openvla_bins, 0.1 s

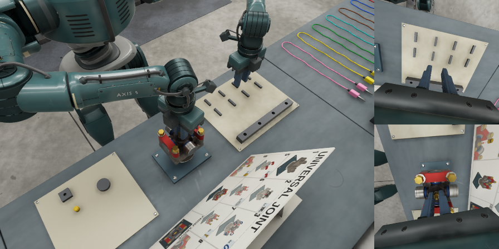R -16 22 676, -1 56 83, 74 56 -37, 12. L 178 -146 822, 0 55 83, 80 -51 33, 24. Base. Camera 716, 1 -55 -83

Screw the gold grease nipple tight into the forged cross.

128 128 128 128 153 165 22 128 128 128 128 128 128 57 128 128 128
